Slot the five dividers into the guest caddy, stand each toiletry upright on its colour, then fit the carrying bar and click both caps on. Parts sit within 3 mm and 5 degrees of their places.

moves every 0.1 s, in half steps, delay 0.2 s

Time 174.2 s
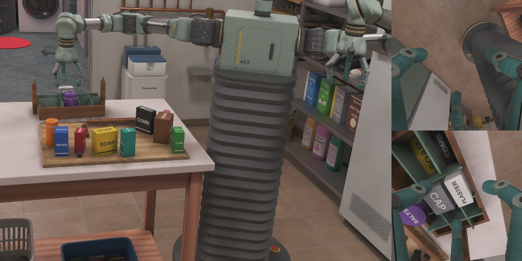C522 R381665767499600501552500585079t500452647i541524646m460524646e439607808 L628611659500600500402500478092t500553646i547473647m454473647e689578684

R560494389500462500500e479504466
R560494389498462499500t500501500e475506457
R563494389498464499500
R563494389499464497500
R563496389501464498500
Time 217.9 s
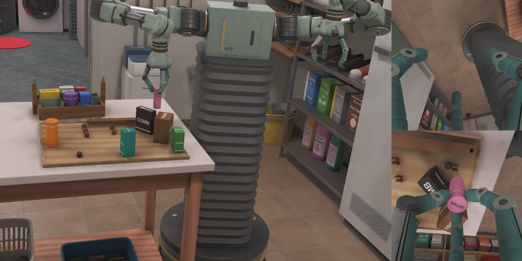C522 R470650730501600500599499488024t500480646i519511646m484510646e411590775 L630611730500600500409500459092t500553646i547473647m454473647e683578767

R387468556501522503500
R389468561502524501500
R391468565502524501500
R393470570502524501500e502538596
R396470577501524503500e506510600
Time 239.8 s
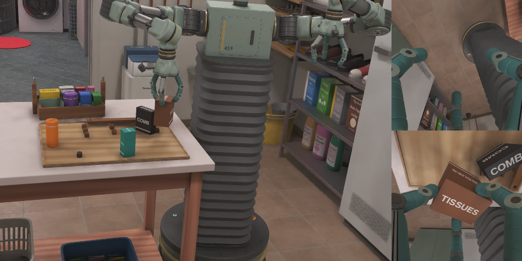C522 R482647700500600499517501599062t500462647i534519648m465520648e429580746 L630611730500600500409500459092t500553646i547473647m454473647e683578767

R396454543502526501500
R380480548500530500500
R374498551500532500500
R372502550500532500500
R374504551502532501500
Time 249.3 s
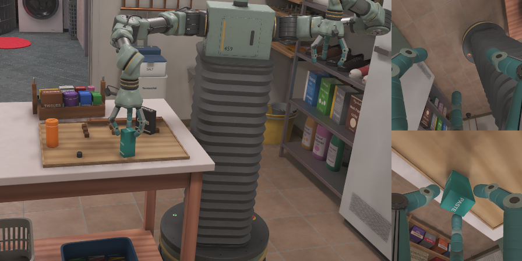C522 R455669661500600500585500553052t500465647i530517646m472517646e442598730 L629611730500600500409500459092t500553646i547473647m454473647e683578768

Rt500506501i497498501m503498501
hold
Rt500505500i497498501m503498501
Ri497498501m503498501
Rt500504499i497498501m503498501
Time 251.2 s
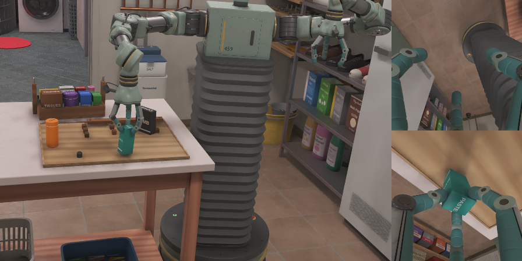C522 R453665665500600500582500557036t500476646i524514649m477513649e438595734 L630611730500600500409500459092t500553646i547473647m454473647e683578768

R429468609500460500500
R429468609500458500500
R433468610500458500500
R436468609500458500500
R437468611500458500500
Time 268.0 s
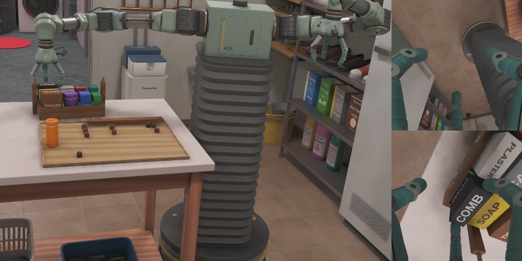C522 R358669771501600499537499407091t500443646i545524646m453525646e408609821 L629611730500600500409500459092t500553646i547473647m454473647e683578767

R502422501i503503500m499502500
R502406501i502503500
R504408502i501502500e498466495
R504426502i500501500m500501500
R504456502
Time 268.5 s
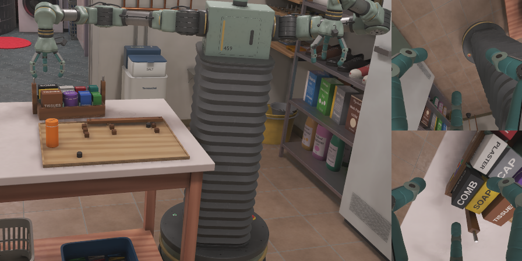C522 R358654771500600499537499407096t500443646i549527646m451527646e408602821 L629611730500600500409500459092t500553646i547473647m454473647e683578767

R501480503
hold
hold
hold
R504496502
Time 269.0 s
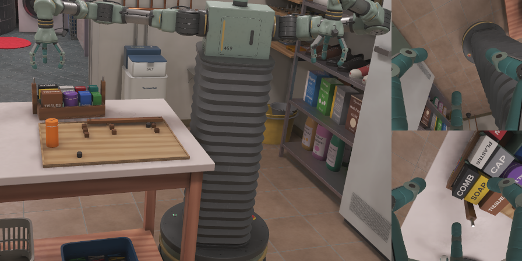C522 R358649771501600499537499407096t500443646i549527646m452527646e408601820 L629611730500600500409500459092t500553646i547473647m454473647e683578767

hold
R504496502
R504496502
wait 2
B502501499
B509503496
B520506491
B531510485
B540513481
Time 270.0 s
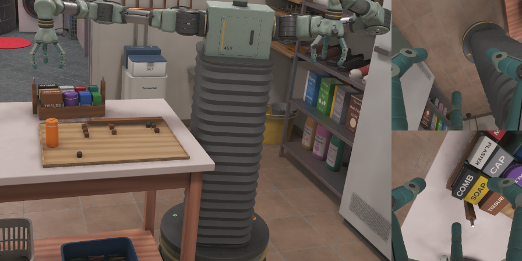C522 R359649772501600499536499407096t500443646i549527646m452527646e409600818 L629611729500600500408500460092t500553646i547473647m454473647e684578762

B548515478
B553516476
B556517474
B557518473
B555517474
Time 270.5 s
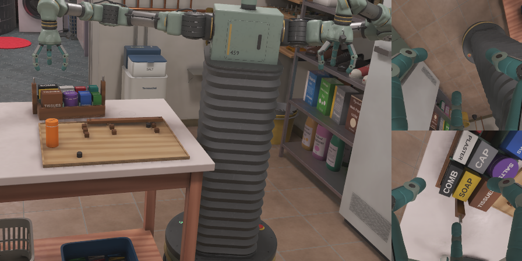C522 R365648762500600499529499404096t500443646i549527646m452527646e419600805 L632612699500600500406500467092t500553646i547473647m454473647e688578727

R502496505 B552516475
B546514478
B539512482
B529510486
B519507491
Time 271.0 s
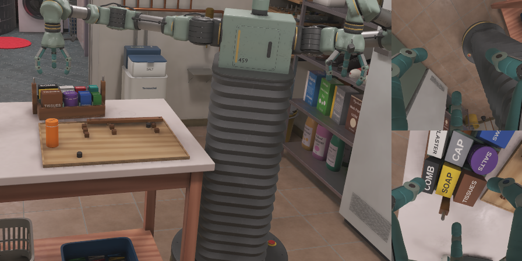C522 R371648752500600499520499402096t500443646i549527646m452527646e428601792 L630612665500600500403500475092t500553646i547473647m454473647e690578691

B509503496
hold
hold
hold
hold
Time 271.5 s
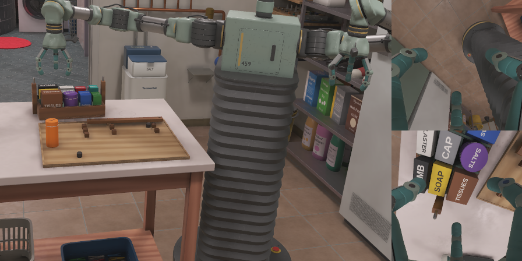C522 R372648750500600499518499402096t500443646i549527646m452527646e430601789 L630611658500600500403500478092t500553646i547473647m454473647e690578684

hold
hold
hold
hold
hold
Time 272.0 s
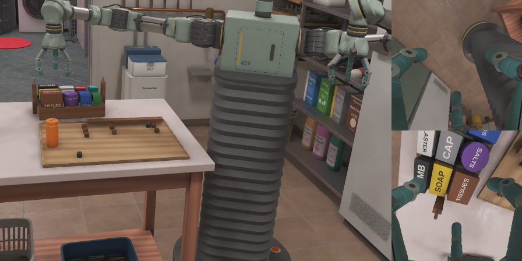C522 R372648749500600499518499402096t500443646i549527646m452527646e430600788 L630612657500600500403500477092t500553646i547473647m454473647e690578683

hold
hold
R507484488t500504500i497499500m503498500
R509476471t500512500i489494500m511494500
R516482439500502500500i489494500m511494500
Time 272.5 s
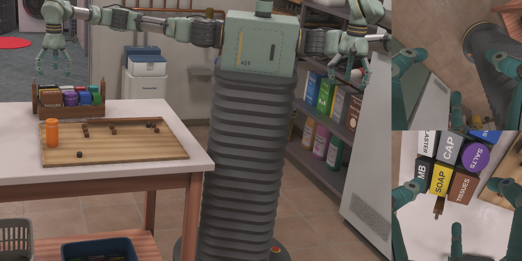C522 R372648750501600499518499402095t500444646i549527646m452527646e430600788 L629611657500600500403500477092t500553646i547473647m454473647e690578683

R521500409t500511500i489494500m511494500
R527514388500504500500t500511500i490494500m511494500
R527520381t500501500i499499500m501499500
R528520379500504500500t500504500i494496499m506497499
R528520382500504500500t500503500i497499500m503498500
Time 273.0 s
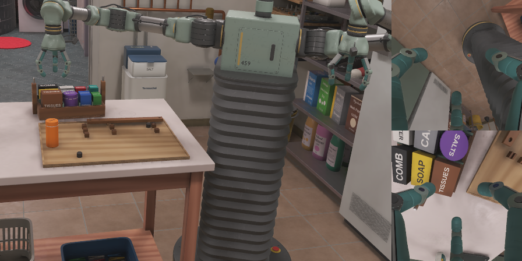C522 R376648732501600499516499401061t500461646i534519647m467519647e426600778 L630611657500600500403500477092t500553646i547473647m454473647e690578683

R528518382t500505500i496498500
R528518382499504502500t500502500m502499500
R528520382t500506499i492495498m508496498
R528520382500504500500t500502500i497499500m503499500
R528520382500504500500t500507499i493496498m507496498
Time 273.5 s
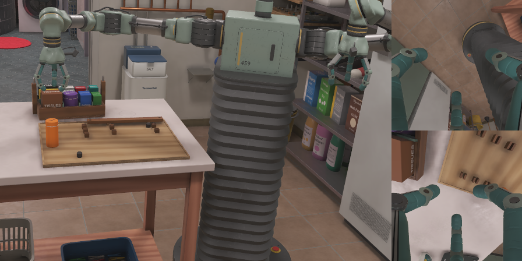C522 R381653705500600500514500401053t500464646i530517646m471517646e423600760 L629611657500600500403500478092t500553646i547473647m454473647e690578683

R528518382t500499501i503502501m496502501e507496388 Le499502497
R527518383499504502500i504502501e512496387
R526518390
R520526418
R514530451
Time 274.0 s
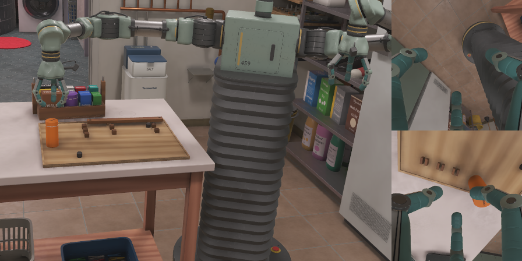C522 R387658678500600500511500401049t500467647i528516646m472516646e425599736 L629611657500600500403500477092t500553646i547473647m454473647e690578683

R506522480
hold
R503500504
hold
hold
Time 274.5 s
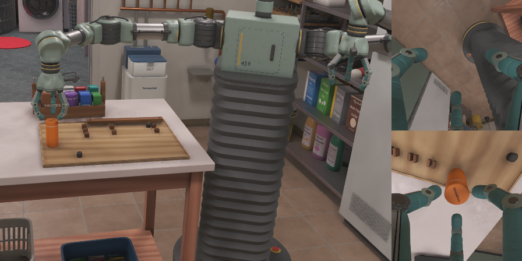C522 R389664669500600500510500401051t500467647i529517646m471517646e426601730 L629611657500600500403500478092t500553646i547473647m454473647e690578683

R504508502
R504518502
R504526502
R504524502
R502516501
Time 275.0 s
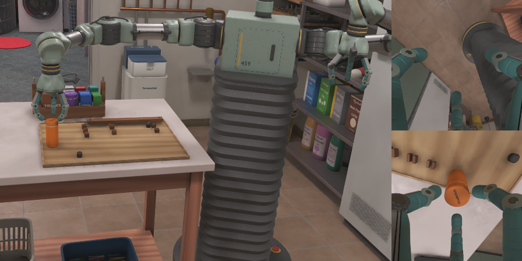C522 R389666669500600500511500401051t500467647i529517646m471517646e426602730 L630611657500600500403500477092t500553646i547473647m454473647e690578683

hold
hold
hold
Rt500505500i497498500m503498500
Rt500506500i496498500m504498500
Rt500506500i496498500m504498500
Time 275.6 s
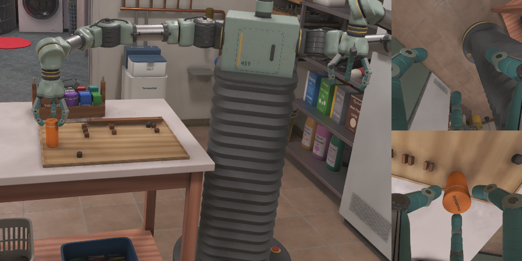C522 R389669669500600500511500401051t500467647i529517646m471517646e426603730 L630611657500600500403500478092t500553646i547473647m454473647e690578683

Rt500506500i496498500m504498500
Rt500506499i496498500m504498500
Rt500501499i501500500m504498500
Rt500503499i497498499m503498499
Rt500507498i492495497m507495497
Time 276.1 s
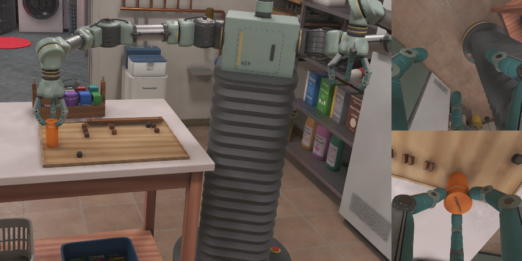C522 R389669669500600500511500401039t500475647i525515647m475515647e426603730 L629611657500600500403500477092t500553646i547473647m454473647e690578683

Ri491495497
hold
Rt500507497
hold
Rm507496497
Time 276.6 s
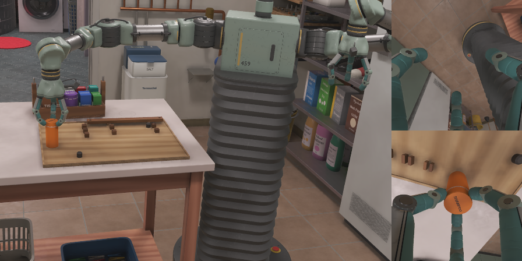C522 R389669669500600500511500401037t500475647i524514646m476514646e426603730 L629611657500600500403500477092t500553646i547473647m454473647e690578683

hold
R503492504
R504472505i492494497m508495497
R506448510i491494497
R512426529500502500500
